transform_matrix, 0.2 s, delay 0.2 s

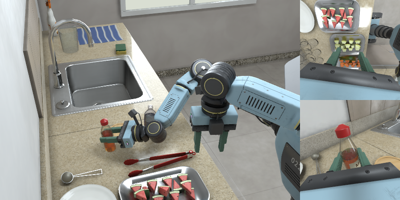R 656 -411 1022, 86 -45 -23, -46 -89 1, 44. L 427 -7 1249, 0 0 -100, -97 23 0, 55. Camera 772 580 1841, -24 -80 -55, -96 29 0
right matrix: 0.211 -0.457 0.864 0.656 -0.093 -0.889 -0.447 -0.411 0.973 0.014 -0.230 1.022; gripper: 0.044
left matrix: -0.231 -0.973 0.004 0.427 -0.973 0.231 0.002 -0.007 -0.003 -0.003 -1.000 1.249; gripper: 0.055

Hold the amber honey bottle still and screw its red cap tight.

right matrix: 0.215 -0.456 0.864 0.656 -0.094 -0.890 -0.446 -0.411 0.972 0.014 -0.234 1.020; gripper: 0.035
left matrix: -0.233 -0.972 0.003 0.428 -0.972 0.233 0.002 -0.007 -0.002 -0.003 -1.000 1.249
